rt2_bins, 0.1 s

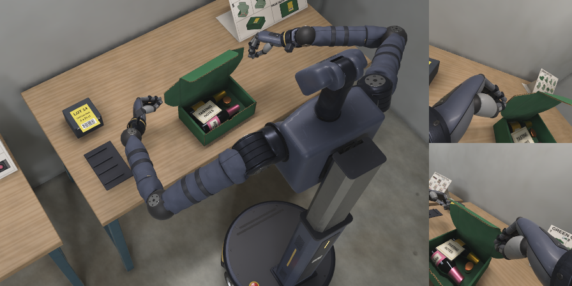R 532 -88 1059, 13 48 -87, 85 39 34, 0, tips 15 43 124, 21 52 126, 4 50 125, -12 51 122, -27 53 109. L 562 304 979, 15 -93 -34, -99 -16 0, 0, tips 14 -41 123, 21 -51 125, 4 -50 125, -13 -51 122, -28 -53 109. Base. Camera -468 717 2502, 43 -28 -86, -50 -87 4

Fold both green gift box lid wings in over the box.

0 134 123 123 138 136 126 255 128 128 128 128 128 128 128 128 128 128 128 128 128 128 128 128 128 128 128 128 128 253 128 128 128 128 128 128 128 128 128 128 128 128 128 128 128 128 128 128
